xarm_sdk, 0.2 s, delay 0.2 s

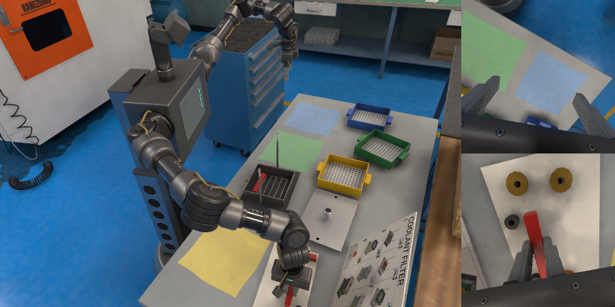R 578 -482 49, 0 0 -100, -100 9 0, 17. L 437 459 309, 0 0 -100, 0 100 0, 110. Base. Camera 619 -991 1041, -26 72 -64, 96 26 -9
right.set_servo_cartesian([578.4, -481.6, 49.0, 179.9, 0.2, -95.4])
right.set_gripper_position(134)
left.set_servo_cartesian([436.8, 458.9, 308.9, 180.0, -0.1, -179.9])
left.set_gripper_position(850)
base.move(0.0, 0.0, 0.0)

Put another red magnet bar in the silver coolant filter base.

right.set_servo_cartesian([581.0, -425.8, 95.1, 180.0, 0.2, -96.3])
right.set_gripper_position(3)
left.set_servo_cartesian([436.1, 459.7, 308.9, 180.0, 0.0, -179.9])
base.move(0.1, 0.0, 0.0)
